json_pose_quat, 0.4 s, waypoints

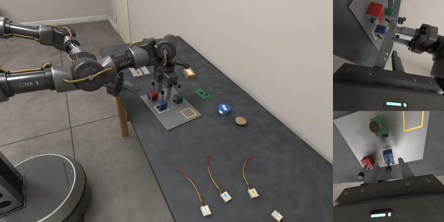R 718 -306 83, -7 0 -100, 4 -100 -1, 54. L 618 -253 94, 70 -66 -28, 20 -19 96, 20. Camera 388 -892 605, 38 63 -68, 87 -48 4
{"right": {"position": [0.718, -0.306, 0.083], "rotation": [0.003, -0.999, -0.022, 0.037], "gripper": 0.054}, "left": {"position": [0.618, -0.253, 0.094], "rotation": [0.553, 0.733, 0.317, 0.238], "gripper": 0.020}}

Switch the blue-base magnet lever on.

{"right": {"position": [0.725, -0.306, 0.154], "rotation": [0.001, -0.999, -0.022, 0.038]}, "left": {"position": [0.598, -0.237, 0.111]}}
